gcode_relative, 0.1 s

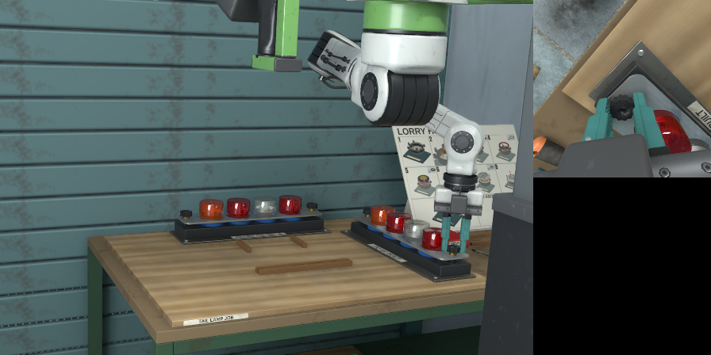R 465 -259 80, 0 0 -100, 59 81 0, 26. Base. Camera -745 737 511, 89 -41 -20, -41 -91 5

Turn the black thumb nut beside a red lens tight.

G91 G1 X0.0 Y0.0 Z0.0 A0.0 B0.0 C-11.8 S15.2
